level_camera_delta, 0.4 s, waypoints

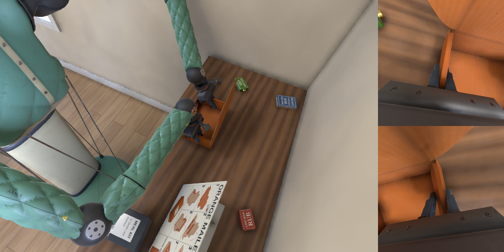R 75 898 500, 31 95 -9, -40 4 -92, 24. L 166 914 703, 54 81 -24, -41 0 -91, 9. Base. Camera 1801, 3 85 53, 100 -3 0

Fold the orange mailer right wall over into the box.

R495505498477502474490 L501504498498501496499 B500500500
